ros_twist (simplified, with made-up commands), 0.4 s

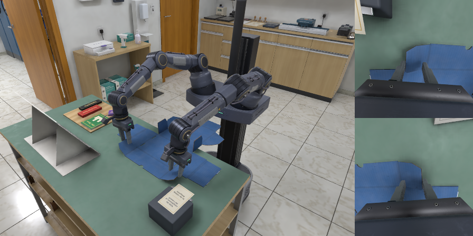R 684 -173 46, 1 10 -99, -1 -99 -10, 41. L 686 154 44, 0 -10 -99, -1 -99 10, 41. Base. Camera 1247 635 770, -65 -55 -53, -65 76 0

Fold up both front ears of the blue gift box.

right_twist: {linear: {x: 0.000, y: 0.000, z: 0.004}, angular: {x: 0.00, y: 0.00, z: 0.00}}
right_gripper: {position: 0.040}
left_twist: {linear: {x: 0.002, y: -0.001, z: 0.005}, angular: {x: 0.00, y: 0.00, z: 0.00}}
left_gripper: {position: 0.040}
cmd_vel: {linear: {x: 0.000, y: 0.000}, angular: {z: 0.000}}
